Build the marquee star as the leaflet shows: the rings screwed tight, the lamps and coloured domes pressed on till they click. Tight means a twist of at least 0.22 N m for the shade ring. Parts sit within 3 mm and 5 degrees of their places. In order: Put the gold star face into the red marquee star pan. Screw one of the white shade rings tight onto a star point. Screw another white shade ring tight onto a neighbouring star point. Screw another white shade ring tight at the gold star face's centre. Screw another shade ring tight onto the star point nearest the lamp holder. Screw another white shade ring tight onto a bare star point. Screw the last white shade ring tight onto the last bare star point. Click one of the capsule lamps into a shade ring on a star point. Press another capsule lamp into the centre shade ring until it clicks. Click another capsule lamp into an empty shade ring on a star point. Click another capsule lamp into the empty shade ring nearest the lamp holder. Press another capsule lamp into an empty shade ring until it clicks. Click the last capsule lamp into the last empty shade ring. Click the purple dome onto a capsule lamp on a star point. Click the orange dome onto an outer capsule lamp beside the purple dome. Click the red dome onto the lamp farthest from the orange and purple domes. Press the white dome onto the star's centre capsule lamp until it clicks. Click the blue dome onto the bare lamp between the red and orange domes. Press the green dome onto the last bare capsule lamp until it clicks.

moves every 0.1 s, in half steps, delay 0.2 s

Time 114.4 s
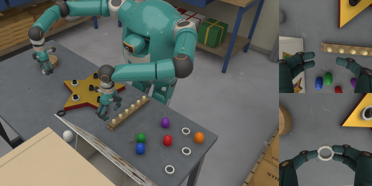C542 R374715537500600500572500430032t500474629i512523631m488523631e390656609 L468715454500600500563500578048t500533629i512468631m488468630e542647453

R584504473500392500500
R587502471500392500500e502502472
R586502473500392500500e502500468
R586502473500390498500e505504464
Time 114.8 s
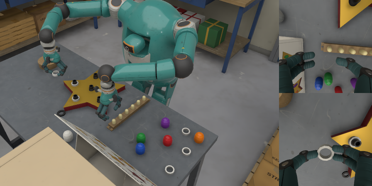C542 R390716532500600500600500491032t500474629i512523631m488523631e390658606 L468715454500600500563500578048t500533629i512468631m488468630e542647453

R586504473500392498500e507508461
R586504473498392500500
R586506473498392500500
R586506473500392500500 L500500500
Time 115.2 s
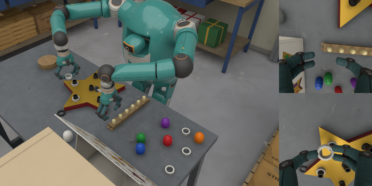C542 R408716526500600501575500566032t500474629i512523631m488523631e391659598 L468714454500600500563500578048t500533629i512468631m488468630e543647453

R584508473500392500500
R580512474500396500500
R565516480500418498500
R544518488500444498500
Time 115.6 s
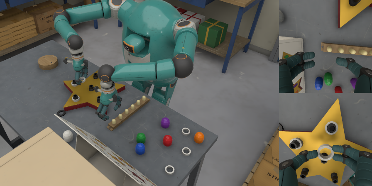C542 R426718520500600500505500600032t500474629i512523631m488523631e394661587 L468715454500600500563500578048t500533629i512468631m488468630e542647453

R521512495498472500500
R506506499498490500500
hold
R500500500
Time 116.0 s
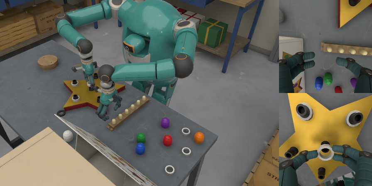C542 R436721517500600500461500592032t500474629i512523631m488523631e397664580 L468714454500600500563500578048t500533629i512468631m488468630e542647453

hold
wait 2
R498514500
R498530498
R500536500
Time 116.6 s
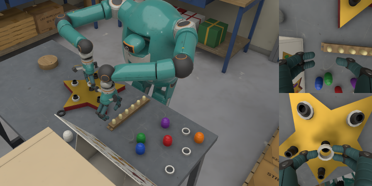C542 R437721517500600500460500592032t500474629i512523631m488523631e397664580 L468714454500600500563500578048t500533629i512468631m488468630e542647453

R500530500500508502500
R500518500500546502500
R500506500500588500500e500506500
R500502500500608498500
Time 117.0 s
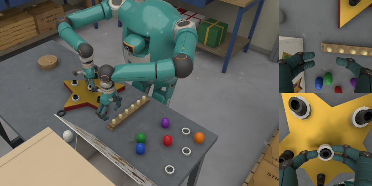C542 R436728517500600500462500592032t500474629i512523631m488523631e397667580 L468715454500600500563500578048t500533629i512468631m488468630e542647453

R500502500500612498500
R500502498500614500500
R502502498500614500500
R502502498500614500500
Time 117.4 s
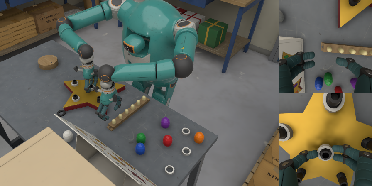C542 R436728517500600500532500595032t500474629i512523630m488523630e397669580 L468715454500600500563500578048t500533629i512468631m488468630e542647453

R502502498500612500500
R500502498500612500500
R500502498500614498500
R500502498500614498500
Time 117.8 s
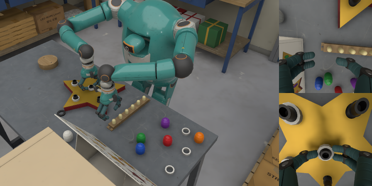C542 R436728517499600500591500540032t500474629i512523630m488523630e398673580 L468714454500600500563500578048t500533629i512468631m488468630e542647453

R500502498500614500500m500491496e504512499
R501502496500614500500
R501502496500612500500
R500502498500612500500
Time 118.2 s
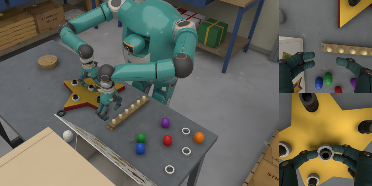C542 R436728517500600500592500460032t500474629i512523630m488523630e399676581 L468714454500600500563500578048t500533629i512468631m488468630e543647453

R500502498500614500500
R500502498500614500500
R500502498500614498500e504512501
R498502498500614498500e498492500
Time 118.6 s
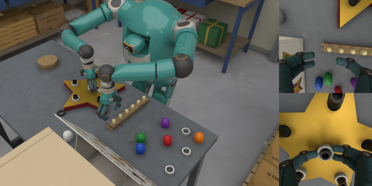C542 R436728517499600500532500405032t500474629i512522630m488523630e400680581 L468714454500600500563500578048t500533629i512468631m488468630e543647453

R498500498500614500500
R500500498500612500500
R500500498500612500500e500498500
R500500500500612500500e496490499
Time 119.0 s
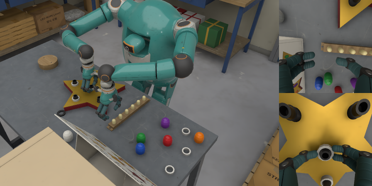C542 R436728517500600500452500412032t500474629i512522630m488523630e400681581 L468714454500600500563500578048t500533629i512468631m488468630e543647453

R500500500500614500500
R500500500500612500500e498498500
R500500500500612500500t500507498i500494498m500493497e498492500
R500500500500612500500t500502499i500498499m500498499
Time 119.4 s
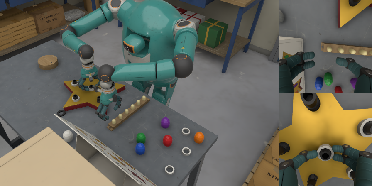C542 R436728517500600500403500477032t500474629i512522631m488523630e401682581 L468715454500600500563500578048t500533629i512468631m488468630e542647453

R500500500500604498500t500499500i500501500m500501500
R500502500500566500500t500498500i500502500m500502500
R500502500502526500500t500497500i500503500m500503500
Rt500496500i500505500m500504500
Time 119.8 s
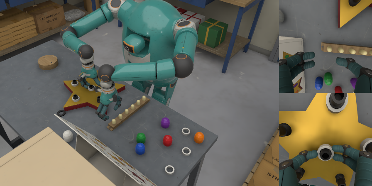C542 R436728517500600500416500554033t500473630i512523631m488524630e401683581 L468714454500600500563500578048t500533629i512468631m488468630e543647453

Rt500495500i500507500m500505500
Rt500497500i500505500
R500500500500490500500t500499500
R500500500498452500500
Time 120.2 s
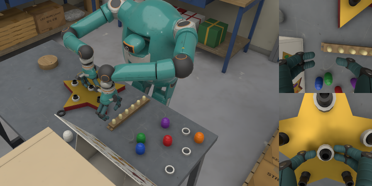C542 R436729517500600501423500564041t500469630i512528631m488528630e402684581 L468714454500600500563500578048t500533629i512468631m488468630e542647453

R500498500498412500500
R500498500500392500500e490472497
R500500500500388500500
R500500498500388500500
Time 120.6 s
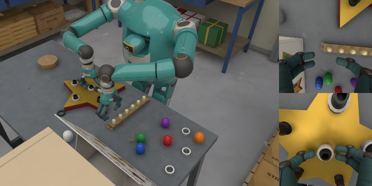C542 R436729517500600500406500534045t500468629i512530631m488530630e401682581 L468714454500600500563500578048t500533629i512468631m488468630e542647453

R500500500500388500500
R500498500500388500500
R500500500500388500500
R500500500498386500500
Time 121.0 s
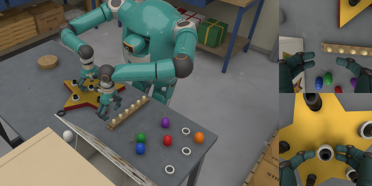C542 R436728517500600500411500454045t500468629i512530631m488530630e399677580 L468714454500600500563500578048t500533629i512468631m488468630e542647453

R498500500500386500500
R500498500500388500500
R500498500500388500500e496478497
R500500500500388500500
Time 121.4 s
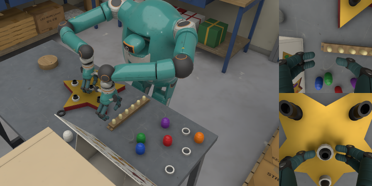C542 R436728517500600500475500403045t500468629i512530631m488530630e398674580 L468714454500600500563500578048t500533629i512468631m488468630e542647453

R500500500500388500500
R500500500500388500500
R500500500500386500500
R500500500500388500500
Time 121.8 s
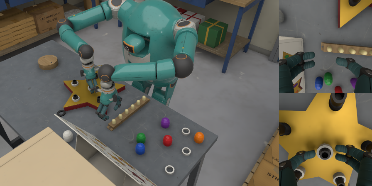C542 R436728517500600500555500416045t500468629i512530631m488530630e398670580 L468714454500600500563500578048t500533629i512468631m488468630e542647453

R500498500500388500500t500506500i500496500m500496500
R500498500500388500500t500507500i500495500m500495500
R500500500500386500500i500495500
R500500500500386500500t500504500i500495500m500495500
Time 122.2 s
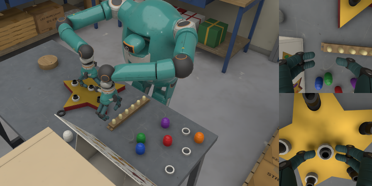C542 R436728517500600500599500484044t500469630i512530631m488530630e397668580 L468714454500600500563500578048t500533629i512468631m488468630e542647453

R500500500500388500500t500497500i500495500m500495500e498482498
R502500500500388500500t500497500i500495500m500500501
R500500500500402500500t500500499i500499499m500499499
R498500500500480500500t500506497i500497498m500497498
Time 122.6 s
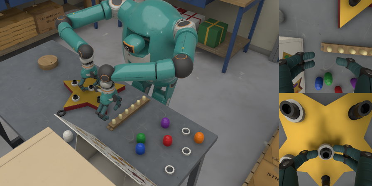C542 R436728517500600500578500563034t500474630i512525631m488525631e397665579 L468714454500600500563500578048t500533629i512468631m488468630e542647453

R498500500500564500500t500510496i500495497m500494497
R500500500500604500500t500506498i500496498m500495498
R500500498500612500500t500507498i500494498m500493498
R500500498500612500500t500507498i500493498
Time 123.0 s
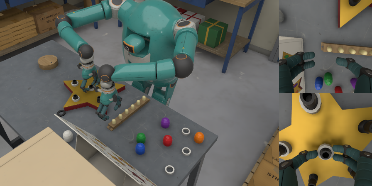C542 R436728517500600500566500575032t500474628i512523630m488524630e397665579 L468714454500600500563500578048t500533629i512468631m488468630e542647453

R500500500500612500500t500508497i500492497m500492497e500506500
R500500498500614500500t500509497
R500500498500614500500i500491497m500491497
R500500498500612500500
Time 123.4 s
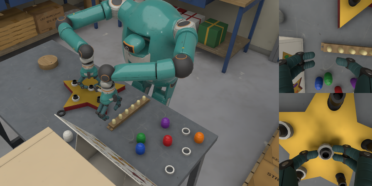C542 R436728517500600500600500503032t500475629i512523631m488524630e397667580 L468714454500600500563500578048t500533629i512468631m488468630e542647453

R500500498500612500500
R500500498500614498500
R500502498498614498500e502510502
R500502498500612500500
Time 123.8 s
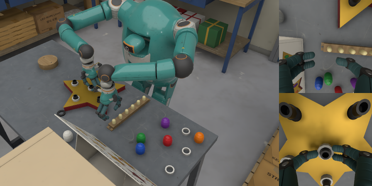C542 R436728517499600500569501428031t500474629i512523631m488523631e398670580 L468714454500600500563500578048t500533629i512468631m488468630e543647453

R500502498500612500500
R500502498500614500500
R500502498498614500500
R500502498498612500500
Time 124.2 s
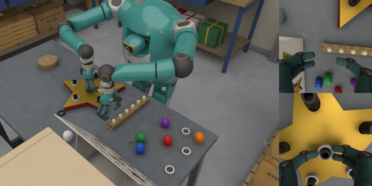C542 R436728517500600501493501400031t500474629i512522631m488523631e398672580 L468714454500600500563500578048t500533629i512468631m488468630e542647453

R500502498500612500500
R500502498500614500500e504512501
R500500498500614500500
R500500498500612500500
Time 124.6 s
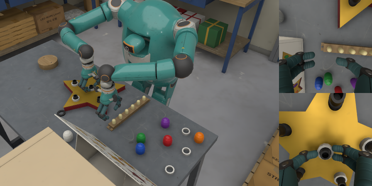C542 R436728517500600500421500439031t500474629i512522631m488523631e399676580 L468714454500600500563500578048t500533629i512468631m488468630e543647453

R500502498500612500500t500508497i500494497m500494497
R500502498500612500500t500503499i500498499m500498499
R500502498500606500500t500499500i500501500m500501500
R500500498500568500500t500497500i500502500m500502500
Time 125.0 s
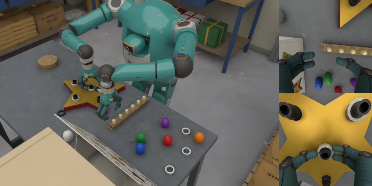C542 R436728517500600501402500517031t500474629i512522631m488523631e400680581 L468714454500600500563500578048t500533629i512468631m488468630e542647453

Rt500496500i500503500m500503500
Rt500495501i500505500m500504500
Rt500496500i500507500m500506500
hold
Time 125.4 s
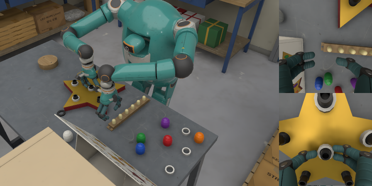C542 R436728517500600500422500563036t500472629i512524631m488525631e401683581 L468714454500600500563500578048t500533629i512468631m488468630e542647453

R500500500500492500500m500503500
R500500500500454500500i500501499
R500500500500412502500e492476499
R500500500500392502500
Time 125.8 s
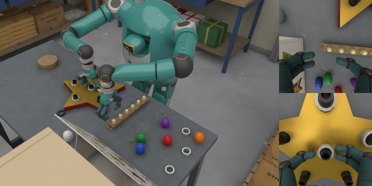C542 R436728517500600500421500561045t500468629i512531631m488531631e401683581 L468714454500600500563500578048t500533629i512468631m488468630e542647453

R500500500500388500500t500501500
R500502502500388498500
R498500500500388500500
R500500500500388500500
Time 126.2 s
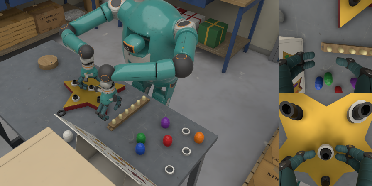C542 R436728517499600500400499494046t500468629i512531630m488531631e400679580 L468714454500600500563500578048t500533629i512468631m488468630e542647453

R500500500500388500500
R500500500500388500500
R500500500500386500500
R500500500500386500500e494478499
